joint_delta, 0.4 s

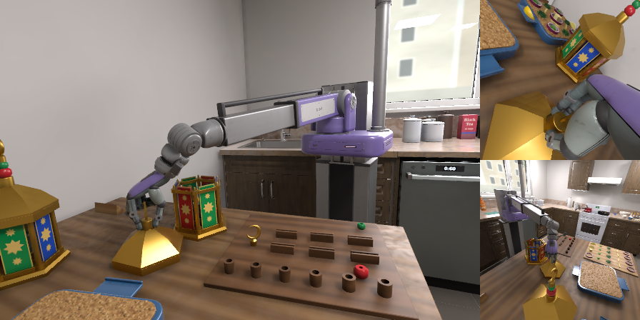R joints 7 85 300 -26 -56 46, 914 -160 940, 0 0 -100, 72 -70 0, 21, tips 15 29 122, 23 64 123, 7 65 123, -8 30 73, -17 31 64. Torso joints 711. Base. Camera 1231 412 1200, -76 -62 -19, -62 78 -6

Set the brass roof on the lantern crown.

R500528497508475486484t501515495i499491498m499492497r500498494l500500493 B500500500
